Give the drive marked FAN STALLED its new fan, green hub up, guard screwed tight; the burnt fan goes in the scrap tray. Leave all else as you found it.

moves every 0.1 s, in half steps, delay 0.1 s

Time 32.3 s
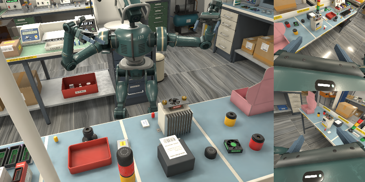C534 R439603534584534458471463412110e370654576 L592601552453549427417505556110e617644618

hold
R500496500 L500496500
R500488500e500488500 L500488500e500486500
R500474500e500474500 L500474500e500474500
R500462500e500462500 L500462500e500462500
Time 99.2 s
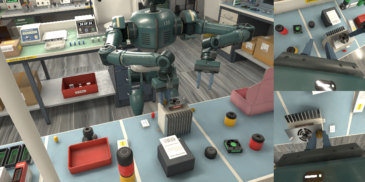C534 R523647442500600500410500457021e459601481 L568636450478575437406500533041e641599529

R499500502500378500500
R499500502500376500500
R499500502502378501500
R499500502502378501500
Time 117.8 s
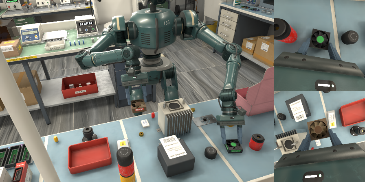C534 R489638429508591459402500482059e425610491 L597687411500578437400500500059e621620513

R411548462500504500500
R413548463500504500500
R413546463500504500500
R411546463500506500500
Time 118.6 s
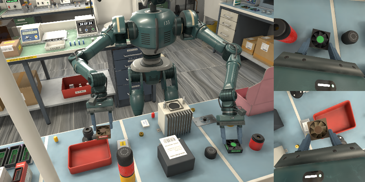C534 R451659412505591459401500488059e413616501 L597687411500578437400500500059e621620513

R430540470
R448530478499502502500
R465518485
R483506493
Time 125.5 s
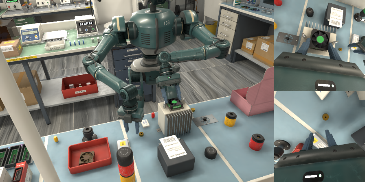C534 R485677428501600494598498480040e435615487 L533652448516578439404500474059e598607497

R541506521508436502500
R527504513506458501500
R510502506503480499500
R503500502500494500500
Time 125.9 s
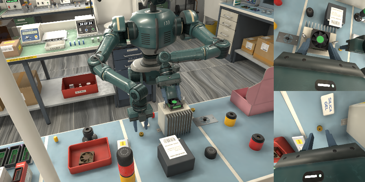C534 R494679432500600500596500530040e442615485 L533652448516578439404500474059e598607497

hold
hold
hold
hold
L500502500500500500510
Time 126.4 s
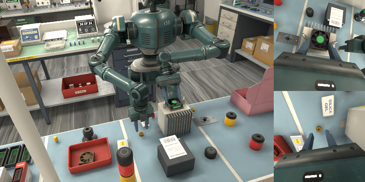C534 R495679433500600500595500532040e442615485 L533652448516578439403500474059e598607497

hold
hold
hold
R500504500500500500493 L500498500
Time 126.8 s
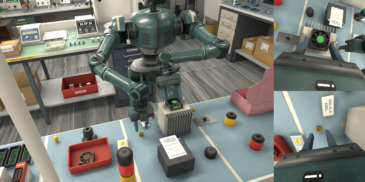C534 R495679433500600500595500532040e442615485 L533653448516578439403500474069e598607497

R499516502 L501490503
R498530503 L500482504
R496540503 L497470510
R496542503 L498460515
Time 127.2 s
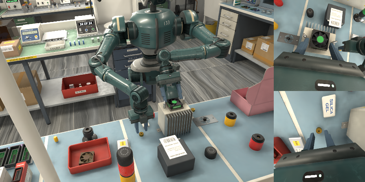C534 R494683433500600500595500532033e442616486 L534650449516578439404500474069e598606497

R498532503 L512458520500504500500e519472504
R499518502500500500467 L526464526502510501471
R500508500 L548478536502516501500
L564492541502520501500
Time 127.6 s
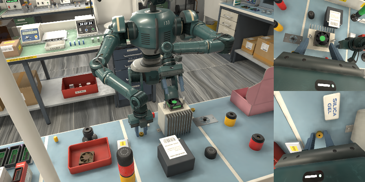C534 R494689433500600500595500532026e443620486 L537642454513578439402499479064e603601498

L572510539500524500500
L573526530501524498500
L571546517500526500500
L566560505500526500500
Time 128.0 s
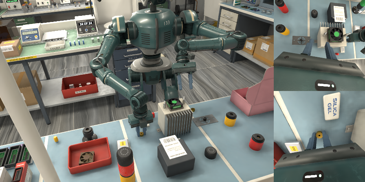C534 R494689433500600500595500532021e443620486 L552644461502578437400499496040e623602509

L562570500500526500500e568520575
L561574498497526501500e558518576
L563576494497524501500e550516574
L563574494497524501500e540514568
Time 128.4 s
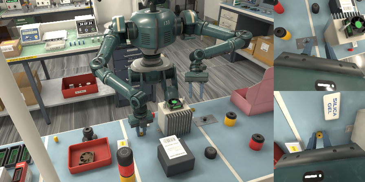C534 R494689433500600500595500532021e443620486 L566660462489577437401499516040e638607526

L558568496496524500500e531510559
L549560498496522500500e524506548
L536544497497516501500e513504530
L522528498497508501500e506502515
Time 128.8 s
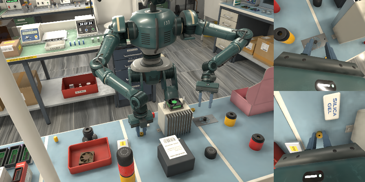C534 R494689433500600500595500532021e443620486 L578674461479575438405500532040e645609538

L510514499e503500506
L505504498500502500500e501500503
hold
hold
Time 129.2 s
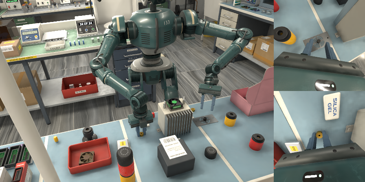C534 R494689433500600500595500532021e443619486 L580677460477575438406500535040e646609541

hold
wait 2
R500492500 L495518493500500500490
R500480500 L491538483
R498458496 L489548478
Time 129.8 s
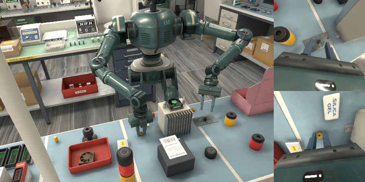C534 R494688433500600500595500532021e443619486 L579679460477575438406500535035e646610540

R496438495 L491546479500502500500
R492418493 L493534484
R491406492500498500500 L495520488500500500470
R489400491 L498508495
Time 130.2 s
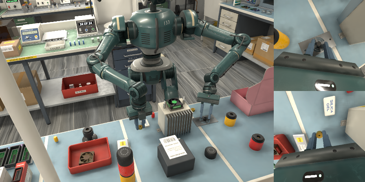C534 R493674432500600500595500532021e440613486 L577688455476575438407500536026e642615535

R488398493502498501500
R487396490
R487398490500498500500
R489406491
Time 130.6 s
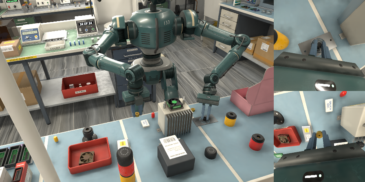C534 R490651430500600500594500534021e438603485 L577688455477575438406500535014e642616535

R489416491500498500500
R492438493
R496460495
R498482499
